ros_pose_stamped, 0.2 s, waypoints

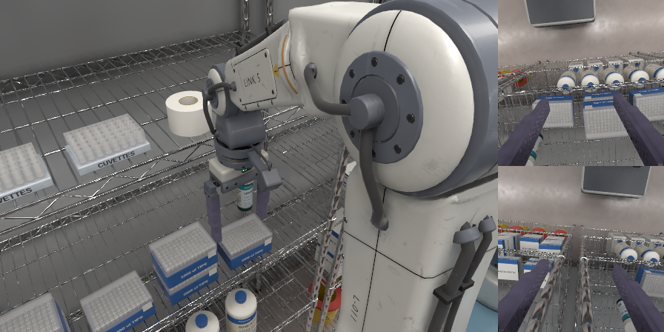R 553 -254 310, 0 0 -100, 0 100 0, 80. L 579 128 273, 0 0 -100, 0 100 0, 80. Camera 238 357 711, 64 -46 -61, -58 -81 1
right_pose: {position: {x: 0.5533, y: -0.2542, z: 0.3101}, orientation: {x: 0.000, y: 1.000, z: 0.000, w: 0.000}}
right_gripper: {position: 0.0800}
left_pose: {position: {x: 0.5795, y: 0.1283, z: 0.2727}, orientation: {x: 0.000, y: -1.000, z: 0.000, w: 0.000}}
left_gripper: {position: 0.0800}

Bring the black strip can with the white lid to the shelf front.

right_pose: {position: {x: 0.5534, y: -0.2542, z: 0.2850}, orientation: {x: 0.000, y: 1.000, z: 0.000, w: 0.000}}
left_pose: {position: {x: 0.5795, y: 0.1282, z: 0.2476}, orientation: {x: -0.001, y: -1.000, z: 0.000, w: 0.000}}
